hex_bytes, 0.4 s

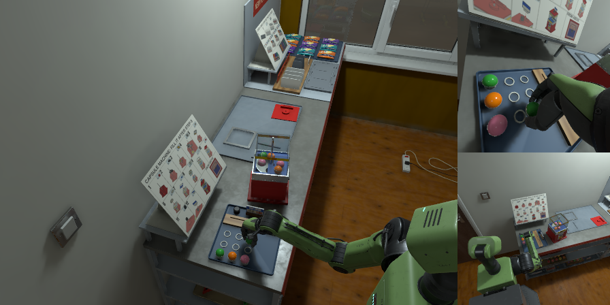R 61 1158 738, -4 99 -15, -45 12 88, 30, tips 15 24 124, 24 68 125, 6 71 125, -10 42 57. Base. Camera 1210, -1 67 74, 100 2 0

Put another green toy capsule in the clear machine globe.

6609AE4406F872E917D62800800800800800800800800800800800800800800800
